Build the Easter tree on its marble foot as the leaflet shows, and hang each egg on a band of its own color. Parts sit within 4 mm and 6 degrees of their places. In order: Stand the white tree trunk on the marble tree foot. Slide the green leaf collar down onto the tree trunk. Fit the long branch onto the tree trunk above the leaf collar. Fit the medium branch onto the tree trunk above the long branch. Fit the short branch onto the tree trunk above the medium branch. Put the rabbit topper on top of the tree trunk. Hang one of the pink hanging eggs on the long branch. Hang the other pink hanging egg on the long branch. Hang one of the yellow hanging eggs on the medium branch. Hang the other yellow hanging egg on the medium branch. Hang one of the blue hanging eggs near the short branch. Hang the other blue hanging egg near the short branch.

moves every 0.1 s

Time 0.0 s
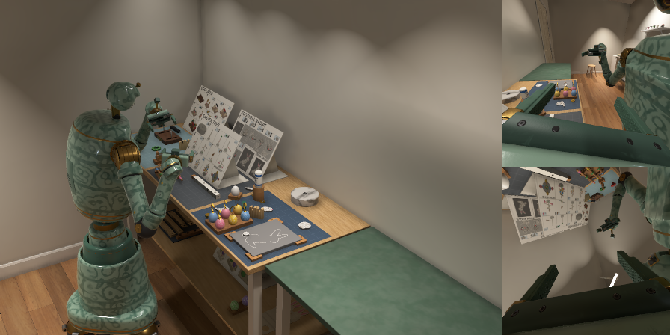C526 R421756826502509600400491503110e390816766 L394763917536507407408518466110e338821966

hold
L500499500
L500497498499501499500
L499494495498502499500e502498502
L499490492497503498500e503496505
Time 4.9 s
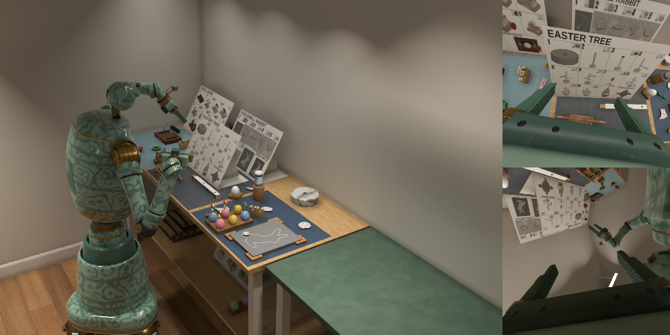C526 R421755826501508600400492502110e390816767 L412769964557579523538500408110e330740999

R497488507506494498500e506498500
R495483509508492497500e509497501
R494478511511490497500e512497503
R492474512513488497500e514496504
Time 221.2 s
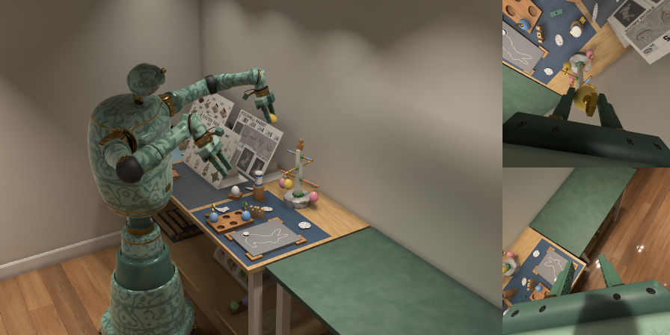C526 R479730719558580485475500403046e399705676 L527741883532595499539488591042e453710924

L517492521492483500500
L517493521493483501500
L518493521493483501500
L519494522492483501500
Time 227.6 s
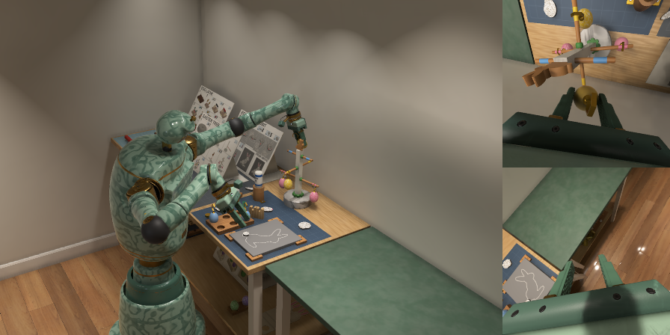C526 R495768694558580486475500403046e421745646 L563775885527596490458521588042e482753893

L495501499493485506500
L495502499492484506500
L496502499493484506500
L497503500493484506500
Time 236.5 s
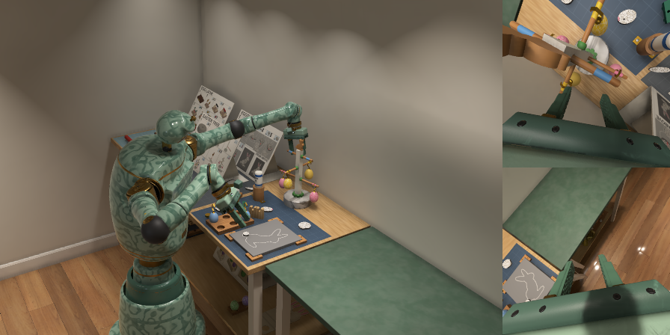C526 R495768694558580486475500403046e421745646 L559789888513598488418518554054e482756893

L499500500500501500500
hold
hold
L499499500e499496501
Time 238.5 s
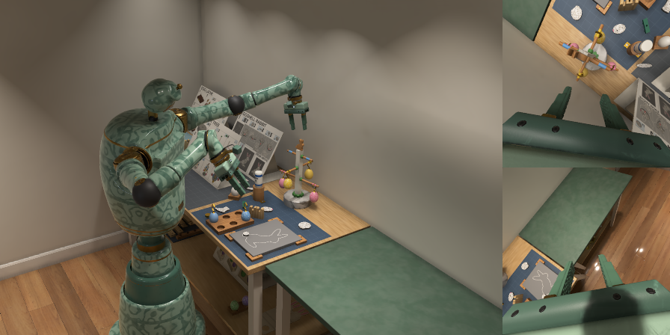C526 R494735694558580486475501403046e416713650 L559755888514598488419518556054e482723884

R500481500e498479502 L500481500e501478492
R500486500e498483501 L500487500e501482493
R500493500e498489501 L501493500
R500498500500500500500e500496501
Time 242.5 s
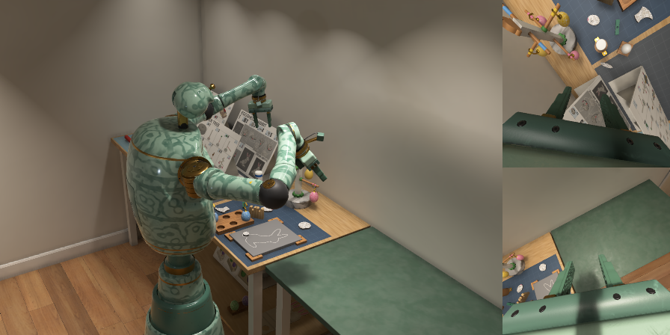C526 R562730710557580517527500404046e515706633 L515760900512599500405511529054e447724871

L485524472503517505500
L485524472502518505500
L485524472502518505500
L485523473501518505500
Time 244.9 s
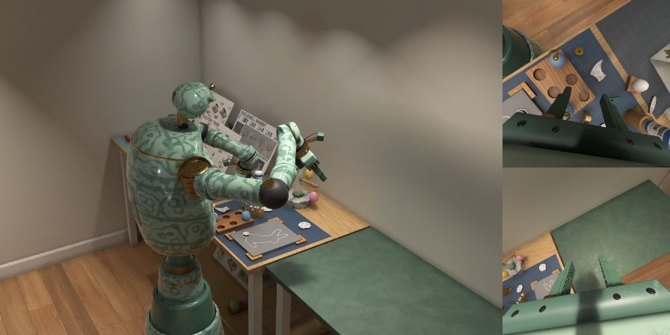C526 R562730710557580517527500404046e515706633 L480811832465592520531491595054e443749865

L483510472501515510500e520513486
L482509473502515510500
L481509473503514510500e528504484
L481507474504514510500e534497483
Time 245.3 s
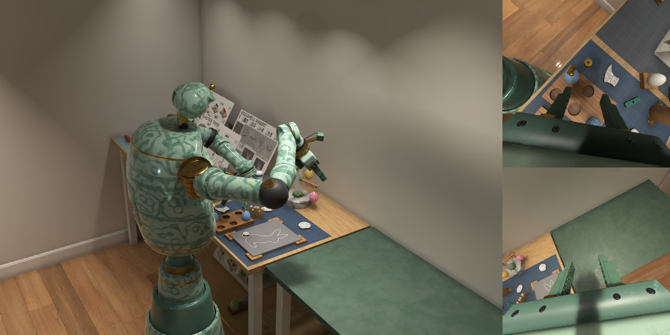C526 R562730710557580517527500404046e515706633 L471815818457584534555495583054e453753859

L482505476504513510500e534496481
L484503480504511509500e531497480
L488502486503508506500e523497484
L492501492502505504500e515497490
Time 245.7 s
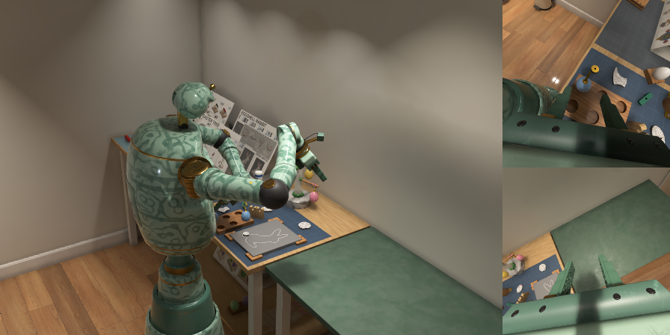C526 R563730710557580517527500404046e515706633 L465817811454577545568497573054e466751851

L496500496
hold
hold
hold
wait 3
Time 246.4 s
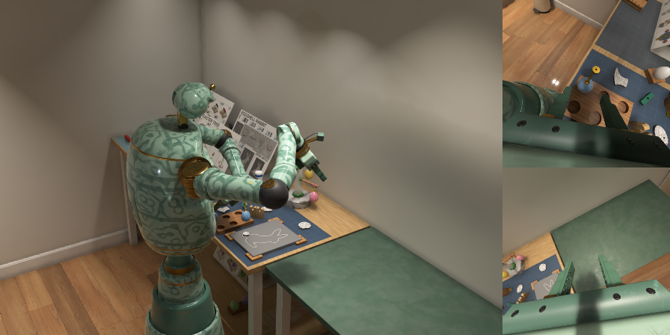C526 R562730710557580517527500404046e515706633 L465817810454576546568497573054e468751850

L498504502
L496509505
L493516508
L490522511
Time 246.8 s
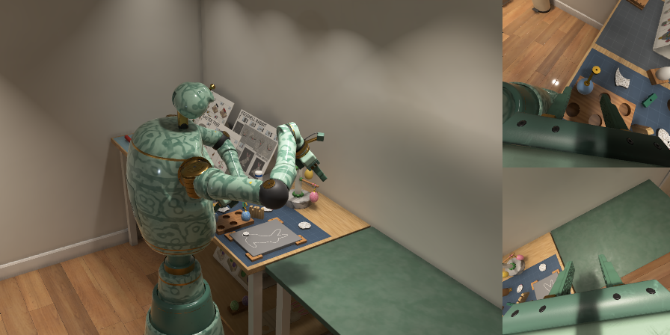C526 R563730710557580517527500404046e515706633 L463821812454576546568498573054e465754851

L489525513
L489526513499500499500
L490523511
L492518509e481512502
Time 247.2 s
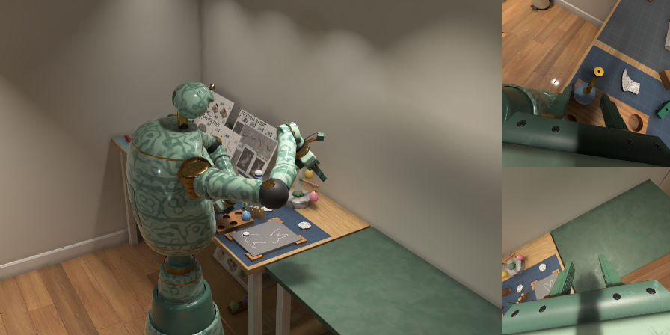C526 R562730710557580517527500404046e515706633 L458832818454576545568498573054e456761853

L495512505e487509500
L497507502
hold
L500500501500500500500
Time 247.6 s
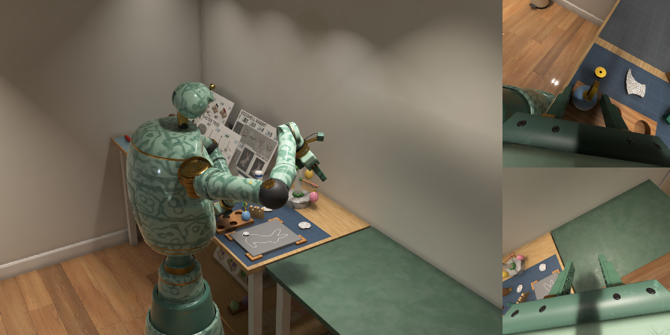C526 R562730710557580517527500404046e515706633 L456836819454576545568498573054e452763853

hold
L499500500500500500497
hold
L500499500500500500497
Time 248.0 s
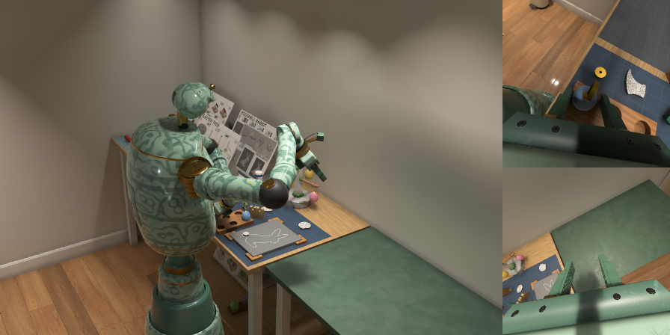C526 R562730710557580517527500404046e515706633 L456836819454576545568498573051e452763853

L500499500
L500500500500500500497
hold
L500500500500500500497
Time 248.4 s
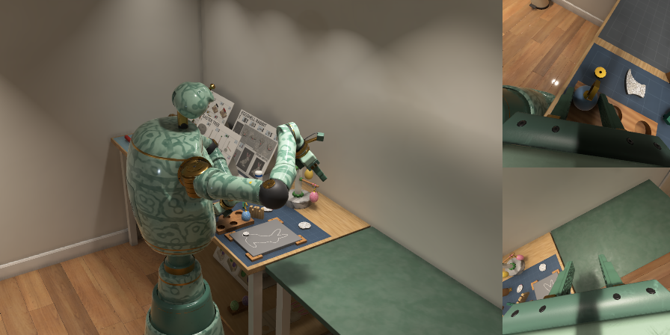C526 R562730710557580517527500404046e515706633 L456836819454576545568498573045e452763853

hold
L500499500500500500497
hold
hold
L500500500500500500497
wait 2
L499494500
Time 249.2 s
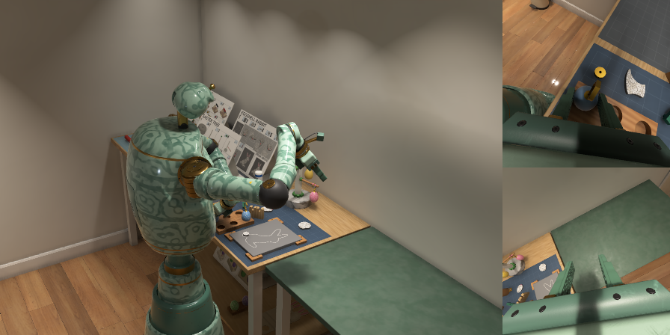C526 R562730710557580517527500404046e515706633 L457836819454576545568498573042e452763853

L499486500
L499477500
L499471500
L499468500
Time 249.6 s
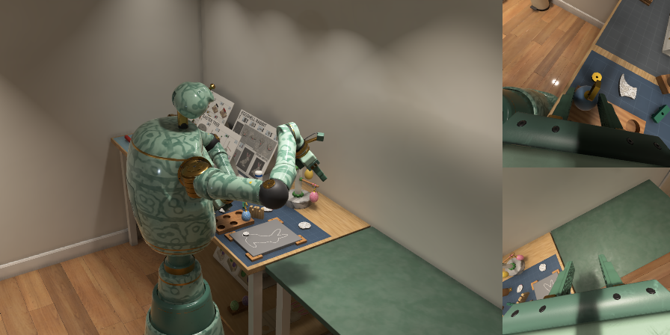C526 R562730710557580517527500404046e515706633 L456826819454577545568498573042e455757856

L500468501
L508470504499503499500e506480508
L517474507498506497500
L530482512495510495500
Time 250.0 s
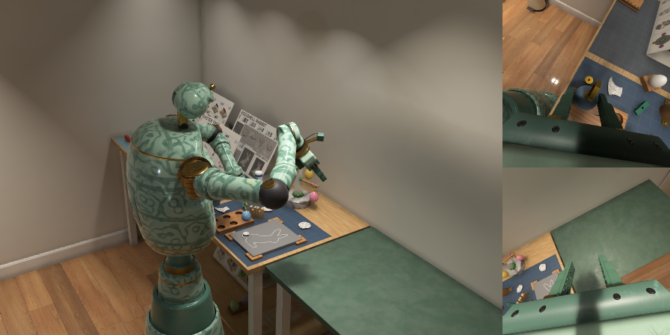C526 R562730710557580517527500404046e515706633 L460813821458579545571498570042e457748860

L541490516493513494500e495487508
L547493518493515494500e493493507
L550492517493516493500
L551491515495516494500
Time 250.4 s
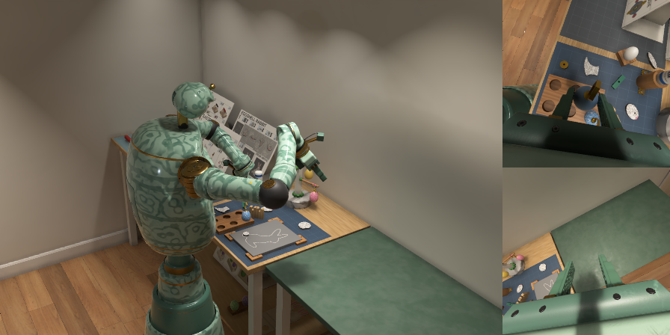C526 R562730710557580517527500404046e515706633 L480810828475587543584498553042e454745863

L553490513497517495500
L554489511499517496500
L554489510501517498500e513508489
L554489509502518498500
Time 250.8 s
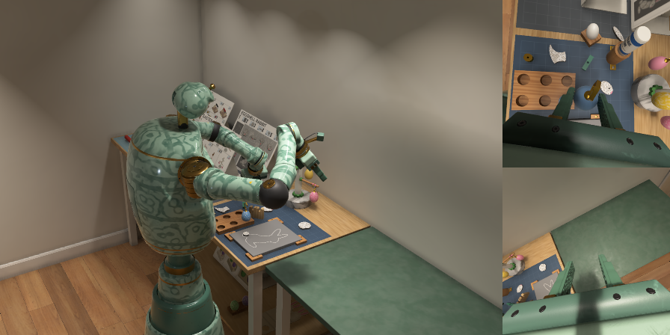C526 R562730710557580517527500404046e515706633 L504805834489588545595496531042e459746859

L554489510504518499500
L554488511505518499500
L553489510505518498500
L552490511506518498500
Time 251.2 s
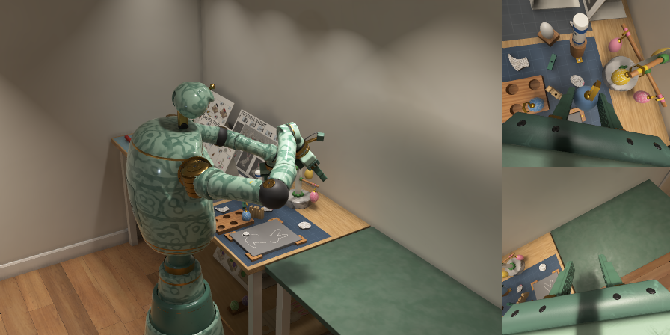C526 R563730710557580517527500404046e515705633 L527801839502586551600495505042e467749852

L552491511506518498500
L553491510506518498500e518502481
L553492509506519498500
L553494510506519498500
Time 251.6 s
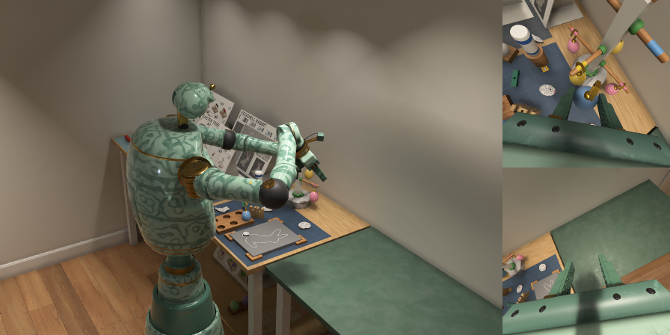C526 R562730710557580517527500404046e515706633 L547797843514582556598496481042e475749844

L552494511506518498500
L548495513505517498500
L542496514504515498500
L530498512503512498500
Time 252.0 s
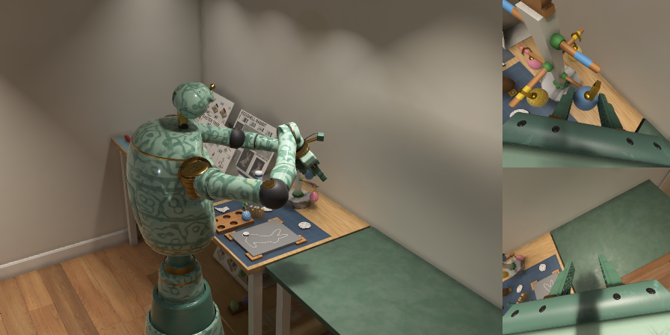C526 R563730710557580517527500404046e515706633 L571795850530578556589498455042e484744835

L517498508502508498500
L508499504
hold
hold
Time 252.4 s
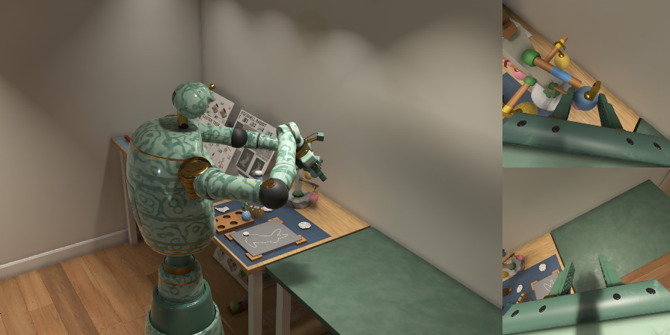C526 R562730710557580517527500404046e515706633 L575795853534576555586498449042e486742834

hold
hold
hold
hold
L496498503500501501500
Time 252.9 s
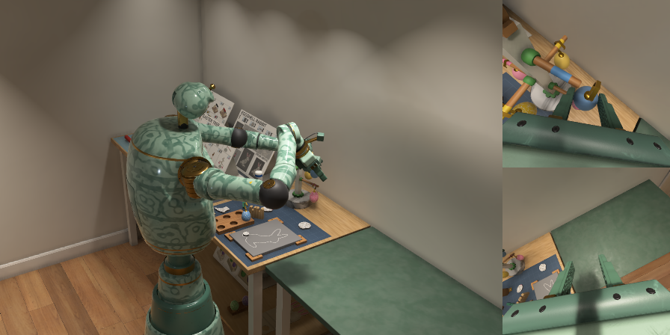C526 R563730710557580517527500404046e515706633 L575795853535576555586498448042e486743834

L492497506499501502500
L490498509
L489499511
L489499512
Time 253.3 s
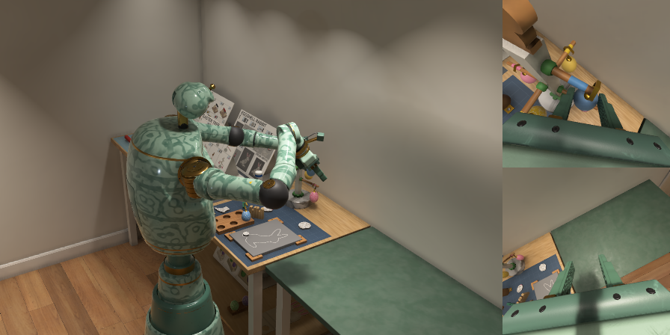C526 R563730710557580517527500404046e515706633 L571794857534577554585499448042e482743839

L490500511
L493503508
L496506505
L498506502
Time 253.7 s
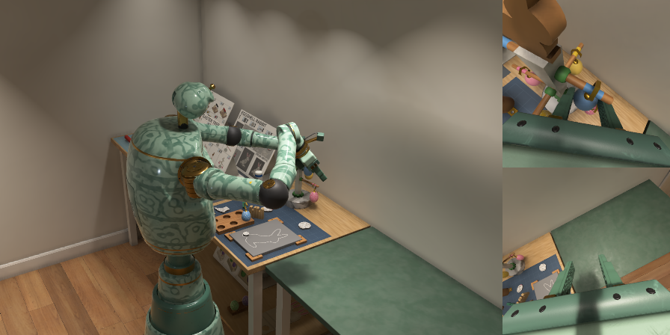C526 R562730710557580517527500404046e515706633 L568796860534577553585499448042e479744843

L499504501
L499502501
hold
hold
hold
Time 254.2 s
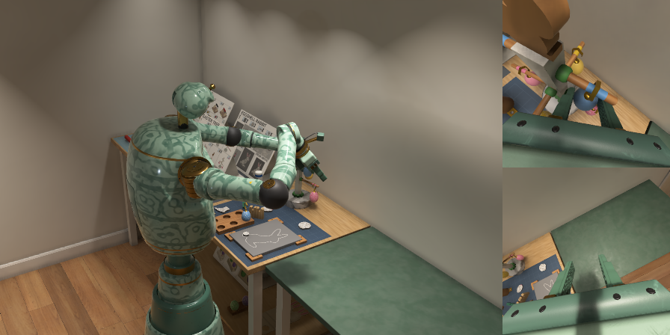C526 R563730710557580517527500404046e515706633 L568797860534577554585499448042e479744843

L500499500500500500512
hold
hold
hold
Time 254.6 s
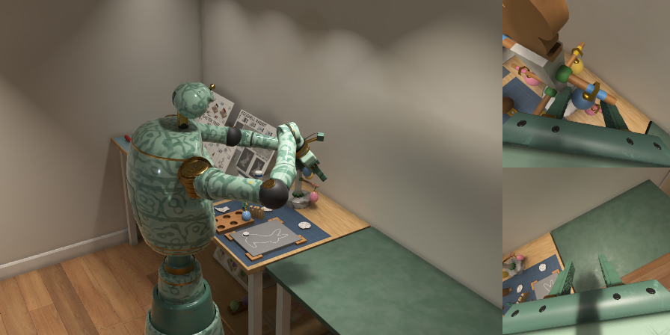C526 R563730710557580517527500404046e515706633 L568797860534577554585499448054e479744843

L498497498
L496492494
L492486490
L489480487e494493510
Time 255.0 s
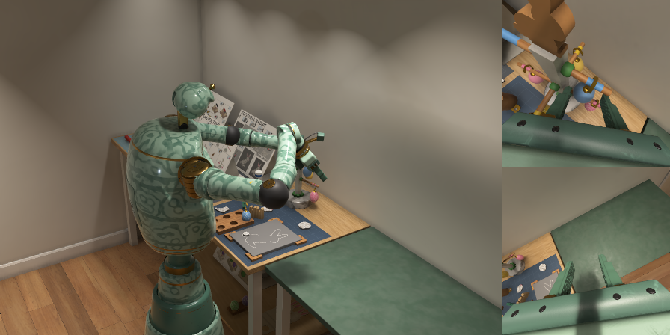C526 R563730710557580517527500404046e515706633 L566793857534577553585499448054e478744844

L489479486
L492483489
L495490493
hold
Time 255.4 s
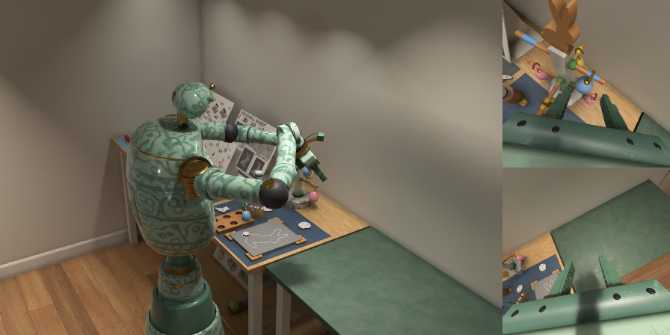C526 R562730710557580517527500404046e515706633 L563787853534577554585498448054e476742847

L499499500
hold
hold
L494500497499499500500
L486501493498498501500
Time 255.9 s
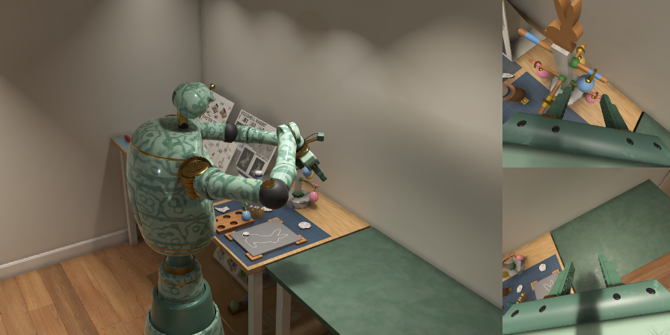C526 R563730710557580517527500404046e515705633 L561787852533578553586498449054e476742848

L474503487496495503500
L465505480495492504500
L458507476495490504500
L455509473495489504500
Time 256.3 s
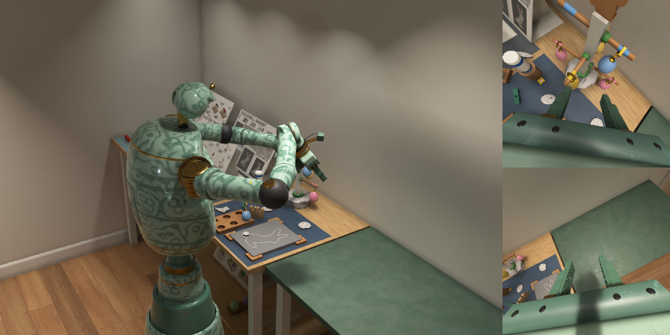C526 R563730710557580517527500404046e515706633 L548789844525582551591499458054e471745851

L454512472496488505500
L454515471498487505500
L455517472499487504500
L456519473499487502500
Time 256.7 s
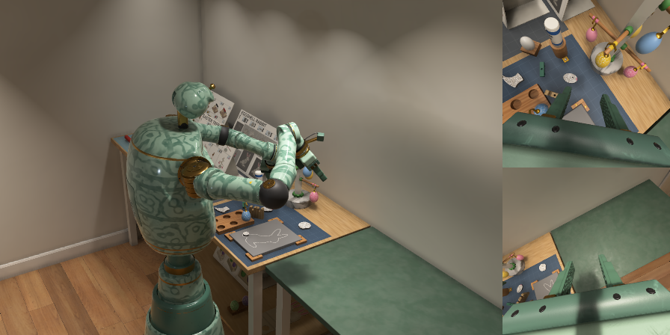C526 R563730710557580517527500404046e515706633 L527796830511585551597501477054e469747852

L456522474499486501500
L457524475499487501500
L458526476500488501500
L459527477502488500500
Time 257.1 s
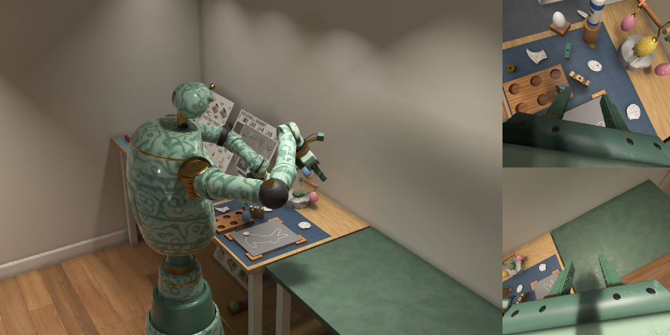C526 R562730710557580517527500404046e515705633 L510805820503585552600500493054e469748851

L462526480503489499500e511499490
L466523483503491499500e512499489
L475516488502493500500
L484509493502496500500
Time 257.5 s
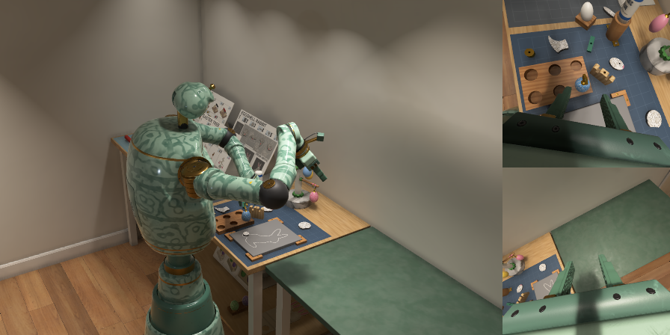C526 R562730710557580517527500404046e515706633 L497815813498582557600498506054e473748847

L492504496
hold
hold
hold
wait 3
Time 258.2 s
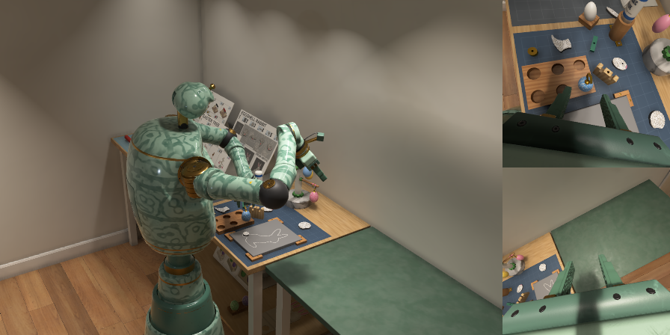C526 R562730710557580517527500404046e515706633 L495816812498582557600498507054e474748846

L500505503
L500510506
L500518510500499500500
L501525514
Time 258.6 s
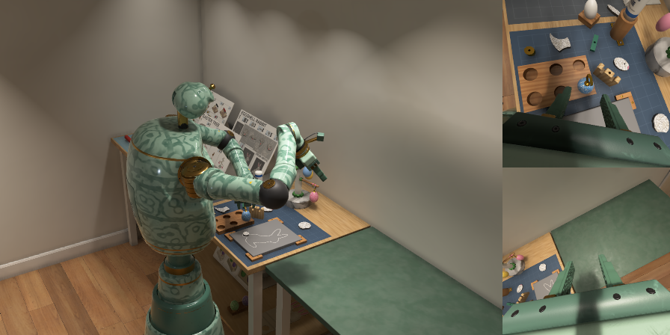C526 R562730710557580517527500404046e515706633 L495821814497582557600498508054e471752847

L501528516
L500528516
L500524513500500499500
L501519510
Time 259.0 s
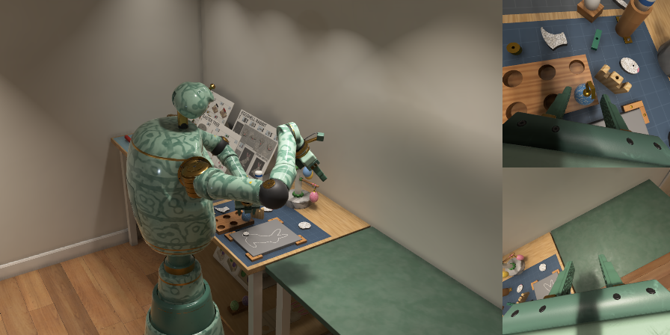C526 R562730710557580517527500404046e515706633 L495833821496582558600498508054e464759848

L501513507
L500508504
hold
L499500500
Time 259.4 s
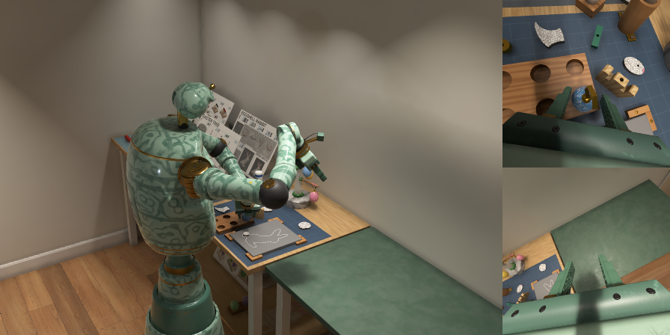C526 R562730710557580517527500404046e515706633 L495837823497582558600498508054e463761848

hold
L500500500500500500497
L500500500
L499499499500500500497
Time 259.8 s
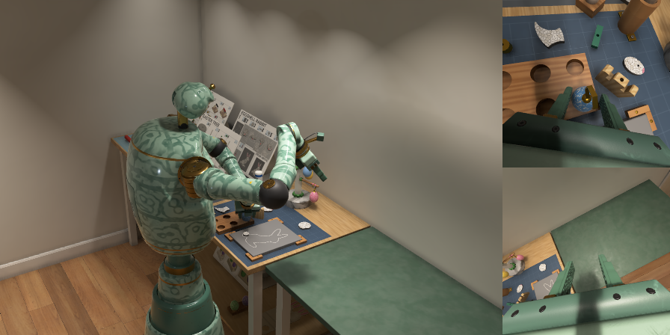C526 R562730710557580517527500404046e515706633 L495837823497582558600498508051e463761848

L499499500500500500497
L500500500500500500497
L500500500500500500497
L500500500500500500497
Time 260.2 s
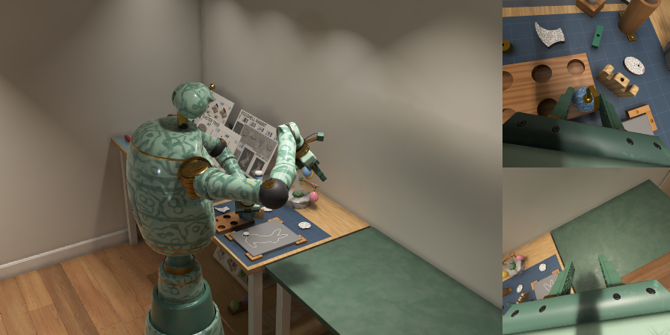C526 R562730710557580517527500404046e515706633 L495837823497582558600498508045e463761848

L500500500500500500497
hold
L500499500500500500497
hold
L500500500500500500497
hold
L500500500500500500497
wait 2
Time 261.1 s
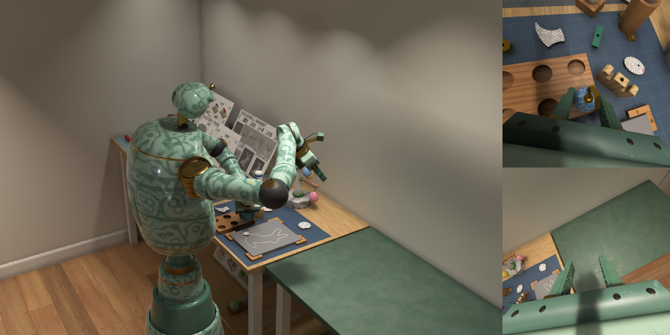C526 R562730710557580517527500404046e515706633 L495837823497582558600498508042e463761847

L500493500
L499485500
L499476500
L499470500
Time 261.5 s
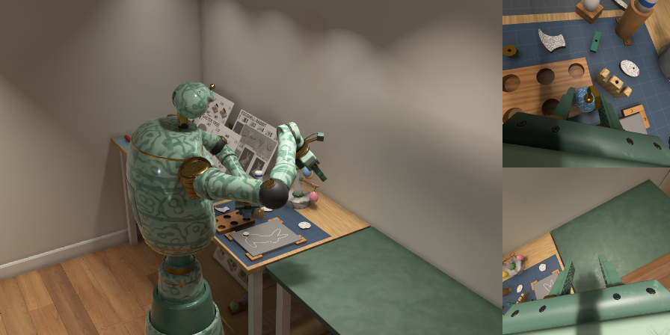C526 R563730710557580517527500404046e515706633 L495831823497582557600498508042e463758850

L499467500
L500467502
L504468507500504500500e500482511
L509469513500509500500e493484514
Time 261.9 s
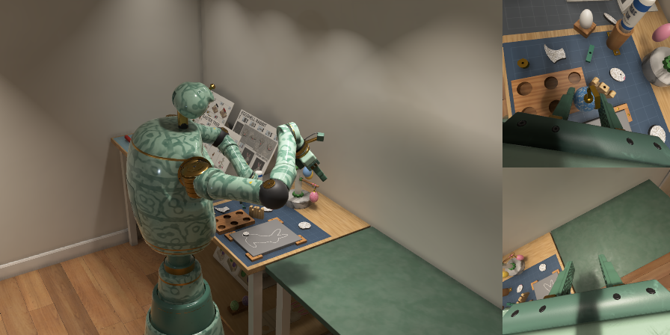C526 R563730710557580517527500404046e515706633 L495816824498582557600498506042e464749854

L515473521499513500500
L520478528499517500500
L522482531499519500500
L523484532500519500500
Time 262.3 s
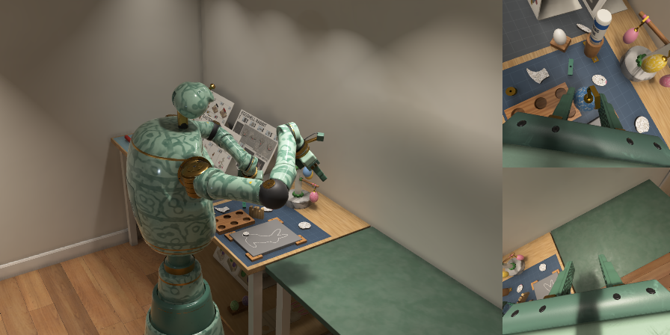C526 R562730710557580517527500404046e515706633 L502807834509583555599498486042e455744862

L523486532500519499500
L524487532499519499500
L524489532499519499500
L524490532500519499500
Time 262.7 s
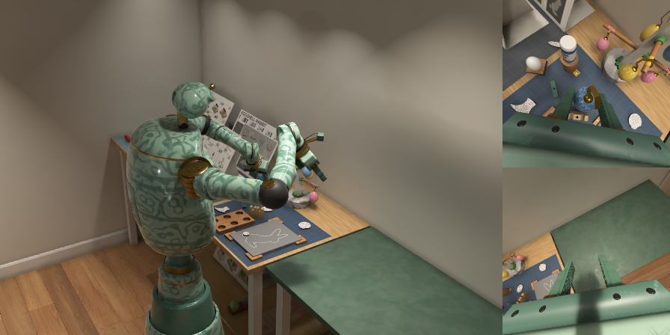C526 R562730710557580517527500404046e515706633 L514801850525584547589499455042e445740868

L524490532500519499500
L525491532500519498500
L525491532500520498500
L524492532501520498500
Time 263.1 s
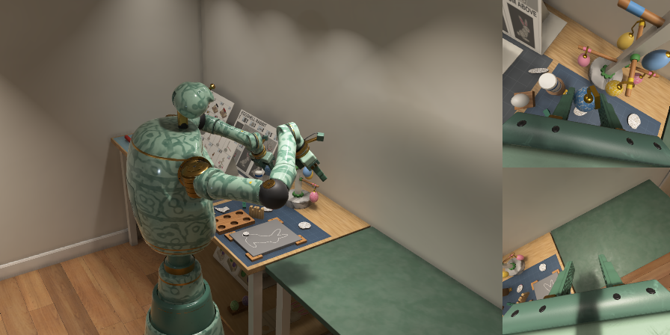C526 R562730710557580517527500404046e515706633 L524798864538585538573498431042e439735871

L523492532501519498500
L522493531500519498500
L522494531500519497500
L521495529501518497500
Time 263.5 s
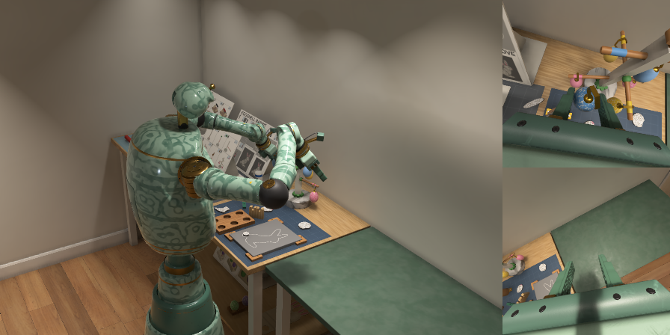C526 R562730710557580517527500404046e515706633 L533795876547584527553498415042e437733872

L521497525501517497500
L520498520501515497500
L515499514501511498500
L509500507501507499500
